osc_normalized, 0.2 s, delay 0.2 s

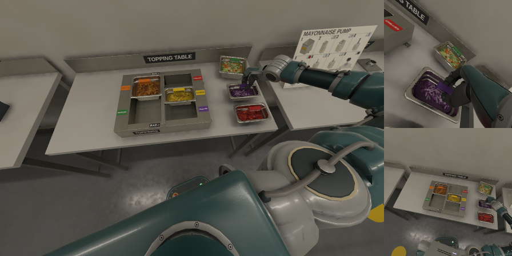R 477 -489 97, 4 0 -100, 96 -29 3, 16, tips 15 30 124, 24 61 126, 6 62 125, -10 40 66, -21 40 59. Base. Camera 110 -29 618, 41 -16 -90, -37 -93 0

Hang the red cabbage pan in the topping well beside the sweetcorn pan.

[0.000, 0.000, 0.000, 0.000, 0.000, 0.000, 1.00, 0.012, 0.109, -0.042, -0.007, -0.051, -0.017, -0.006, -0.053, -0.023, 0.000, 0.000, -0.019, 0.001, 0.000, -0.012, 0.000, 0.000, 0.000]
